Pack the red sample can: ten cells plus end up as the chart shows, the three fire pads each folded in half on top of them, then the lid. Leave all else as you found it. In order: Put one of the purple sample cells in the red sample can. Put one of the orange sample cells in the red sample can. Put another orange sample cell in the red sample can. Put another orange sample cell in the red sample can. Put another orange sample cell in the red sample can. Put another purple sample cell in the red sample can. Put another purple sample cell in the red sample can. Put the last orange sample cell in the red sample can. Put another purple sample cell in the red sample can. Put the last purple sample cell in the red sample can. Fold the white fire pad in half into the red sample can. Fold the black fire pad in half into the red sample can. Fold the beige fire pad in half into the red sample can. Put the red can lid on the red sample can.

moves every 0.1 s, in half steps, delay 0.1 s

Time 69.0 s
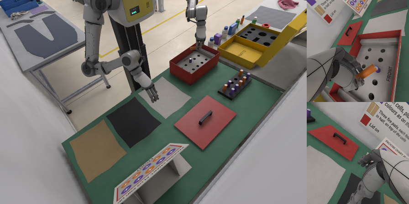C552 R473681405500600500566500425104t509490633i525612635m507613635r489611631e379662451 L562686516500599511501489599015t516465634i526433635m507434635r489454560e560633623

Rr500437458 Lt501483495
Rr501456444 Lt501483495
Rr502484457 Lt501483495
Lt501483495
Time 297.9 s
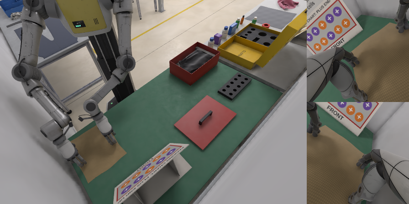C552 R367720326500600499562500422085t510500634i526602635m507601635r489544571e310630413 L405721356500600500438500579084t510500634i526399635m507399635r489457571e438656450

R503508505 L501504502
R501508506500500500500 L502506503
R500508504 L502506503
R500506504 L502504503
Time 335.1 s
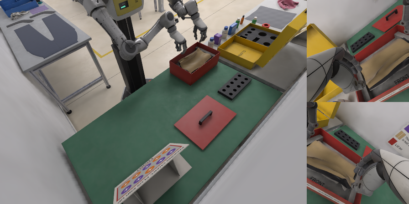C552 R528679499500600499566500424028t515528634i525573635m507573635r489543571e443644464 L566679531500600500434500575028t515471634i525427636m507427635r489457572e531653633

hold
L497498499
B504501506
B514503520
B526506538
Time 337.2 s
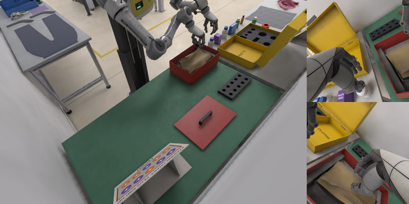C552 R561679513500600499581500441028t515528634i525573635m507573635r489543571e486644459 L590679552500600500419500558028t515471634i525427636m507427635r489457572e533653643

R497498479t499493500i500507500m500507500
R494498462500502500500t499492500i500508500m500508500
R493500444
R491500423500502500500
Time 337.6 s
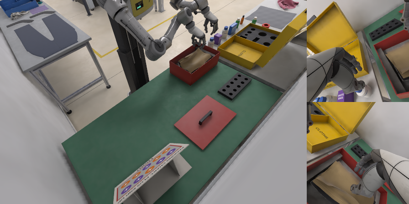C552 R561679507500600499581500441042t514522634i525580635m507580635r489543571e483644454 L591679552500600500419500558028t515471634i525427636m507427635r489457572e533653643

R492500408500504500500e464486437
R491502399500504500500e461482435
R492502397500504500500e457482437
R491500395500504500500e455482441
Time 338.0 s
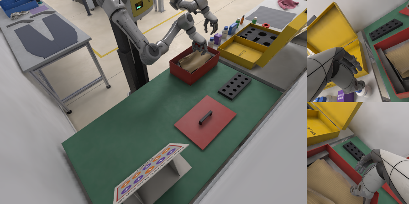C552 R560680487499600499579500439045t514520634i525581635m507581635r489543571e474641440 L591679552500600500419500558028t515471634i525427636m507427635r489457572e533653643

R491500395499506498500e454480443
R489500396499506498500e454478448
R490500393500506500500e454476452
R491502395500506500500e456476456
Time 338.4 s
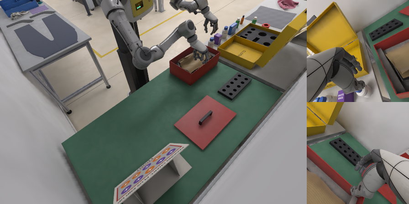C552 R558680467500600499577500436045t514520634i525581635m507581635r489543571e467637431 L591679552500600500419500558028t515471634i525427636m507427635r489457572e533653643

R491502395499506498500e458476459
R491502395499506498500
R493502394500506500500
R492508397500506500500
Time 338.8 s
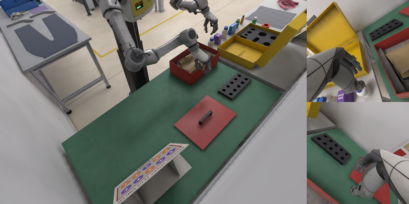C552 R557681444500600499574500433045t514520634i525581635m507581635r489543571e457632423 L591679552500600500419500558028t515471634i525427636m507427635r489457572e533653643

R492512397499506498500e473480476
R494516396499506498500e476480479
R495518395499506498500e482484485
R495520397499506498500e489488488
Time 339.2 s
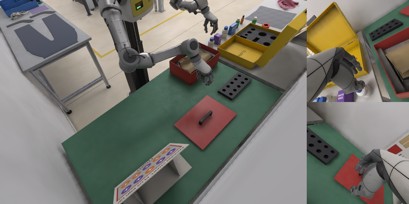C552 R556684419499600500571500430045t514520634i525582635m507581635r489543571e450627416 L591679552500600500419500558028t515471634i525427636m507427635r489457572e533653643

R496522399e492488491
R495520397499504498500
R496520399499506498500
R497526405
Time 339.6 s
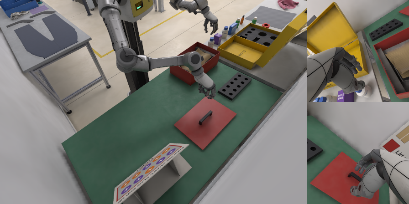C552 R556689399499600500569500428045t514520634i525582635m507581635r489543571e449625415 L591679552500600500419500558028t515471634i525427636m507427635r489457572e533653643

R497530414499504498500
R496538436
R496544461
R497538483497502499500
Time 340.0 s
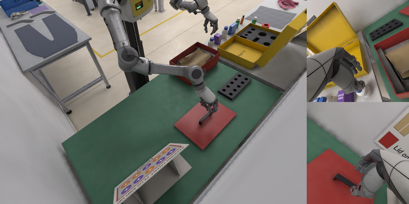C552 R555695381499600500567501426045t514520634i525582635m507581635r489543571e452625416 L591679551500600500419500558028t515471634i525427636m507427635r489457572e533653643

R498526497
R498512504
R498504504
hold
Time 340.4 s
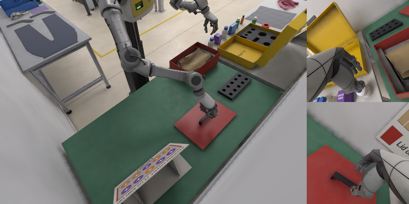C552 R555702378500600499566500425045t514520634i525582635m507581635r489543571e454628418 L591679552500600500419500558028t515471634i525427636m507427635r489457572e533653643

hold
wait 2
R499498503
R501498502
hold
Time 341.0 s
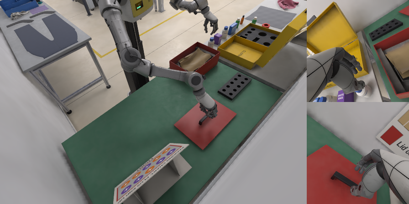C552 R555702379500600499566500425045t514520634i525582635m507581635r489543571e454628418 L591679552500600500419500558028t515471634i525427636m507427635r489457572e533653643

hold
hold
R497502502t501504500i500497500m500497500
R499508503t501505500i500496500m500495500
R499518503i500496500m500495500e513502506
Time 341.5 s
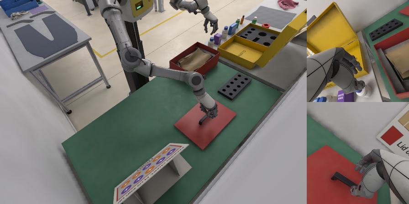C552 R555702378500600499566500425044t514521634i525581635m507581635r489543571e454628418 L591679552500600500419500558028t515471634i525427636m507427635r489457572e533653643

R501524502t500501500i500501500m500499500
R500528500502500499500t500507499i500497500m500497499r500500499
R499532503t500499500i500499500m500499500r500500501
R499530503t500502500i500499500m500498500r500500501
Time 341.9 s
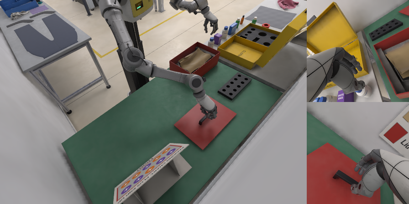C552 R556707379500600500566500425036t514525634i525578635m507577635r489543571e457630420 L591679552500600500419500558028t515471634i525427636m507427635r489457572e533653643

R499526503t500509498i500496499m500495499r500501498
R499518503t499500500i501500500m500499500r500501500
R498512501i500499501m500502501r500500501
Ri500501501
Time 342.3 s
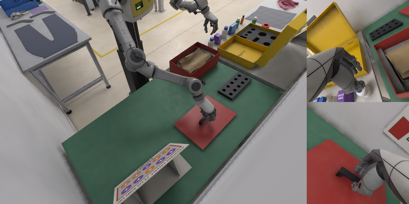C552 R556714379500600500566500425028t515530633i526575635m507573635r489544570e459633424 L591679552500600500419500558028t515471634i525427636m507427635r489457572e533653643

R498500501m500502500
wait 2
Rt500501500i500497499m500498500
Rt501504501i500494500m500495501
Rt501507500i500491500m500492500
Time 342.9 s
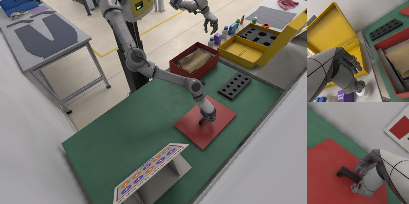C552 R556714379500600500566500425033t515526634i526575635m507575635r489543572e459633424 L591679552500600500419500558028t515471634i525427636m507427635r489457572e533653643

Rt502510500i500490500m500490500
Rt501504500i500495500m500494500
Rt500503500i500496500m500495500
Rt500506498i499496498m500497498r500500499
